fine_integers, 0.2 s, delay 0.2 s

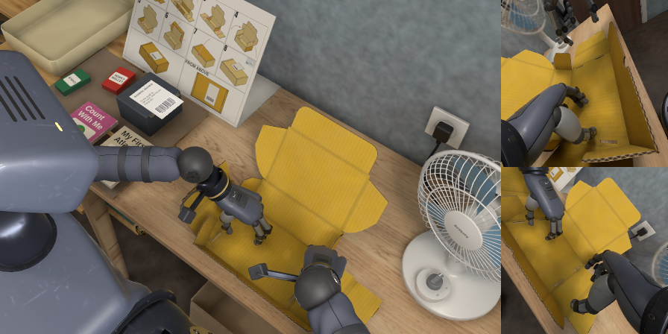R 422 -175 92, 1 0 -100, 91 42 1, 47, tips 15 4 123, 15 90 124, 6 44 75, -10 40 66, -21 39 60. L 452 22 17, 1 0 -100, -39 92 0, 50, tips 15 -14 124, 23 -80 125, 7 -79 125, -10 -40 66, -22 -39 60. Base. Camera -30 -393 1116, 46 38 -80, 64 -77 1
42190,-17512,9161,16840,26449,102,4731,1491,431,12348,1486,8958,12401,608,4366,7468,-970,3982,6634,-2088,3882,5986,45190,2217,1726,-6253,30722,-19,5021,1523,-1412,12430,2335,-8007,12517,675,-7859,12518,-964,-4043,6594,-2165,-3860,5969,0,0,0

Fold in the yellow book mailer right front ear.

37535,-19638,5643,16863,26504,36,4752,1497,436,12347,1481,8952,12403,609,4346,7498,-977,3986,6556,-2062,3883,5992,45045,2430,621,-6257,30760,-5,4764,1511,-1701,12430,2436,-7999,12514,702,-7805,12515,-968,-4069,6589,-2117,-3933,5883,1,0,-2
